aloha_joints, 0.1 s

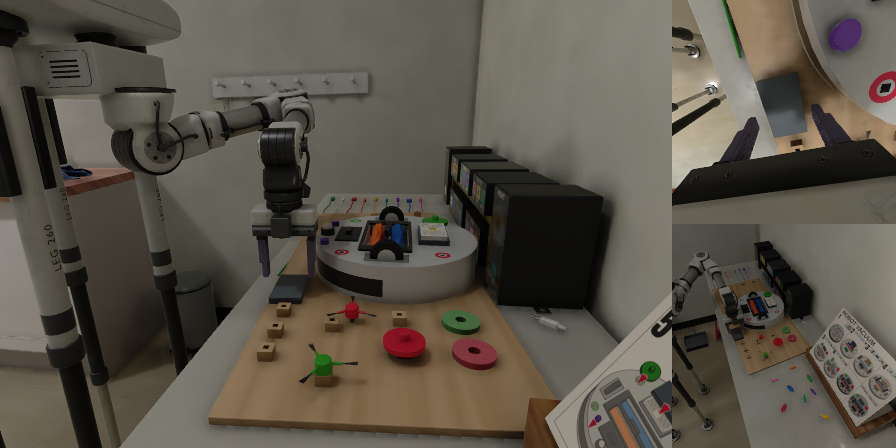R joints -57 101 94 142 86 80 2, 531 -69 57, 0 0 -100, 100 7 0, 74. Torso joints 639. Base. Camera 720 -696 339, -15 95 -29, 99 15 -2
[-0.999, 1.761, 1.633, 2.482, 1.501, 1.388, 0.035, 0.67, 0.639, 0.000, 0.000, 0.000]

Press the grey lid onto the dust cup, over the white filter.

[-0.995, 1.748, 1.672, 2.480, 1.540, 1.374, 0.031, 0.67, 0.639, 0.000, 0.000, 0.000]
